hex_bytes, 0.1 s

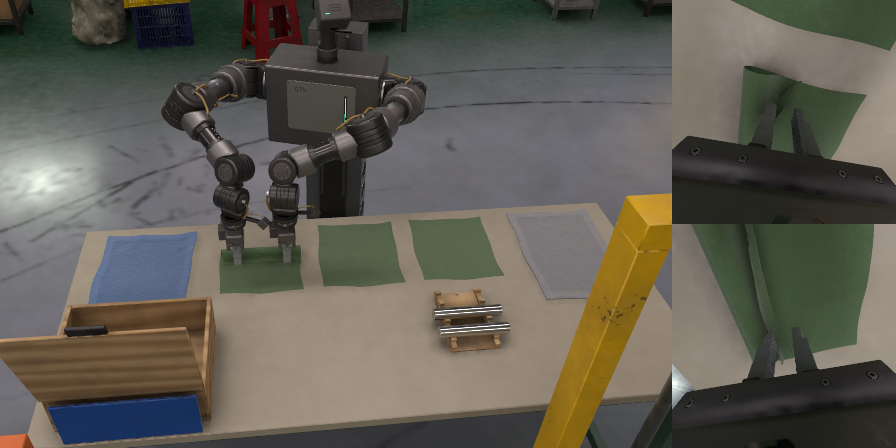R -258 1222 1355, 0 100 0, 11 0 -99, 22. L -121 1223 1369, 0 100 0, 12 0 -99, 22. Base. Camera 1259, 1 63 78, 100 -1 0

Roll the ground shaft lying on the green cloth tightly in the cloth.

8028027F7800800800CD3800800800800800800CD4800800800
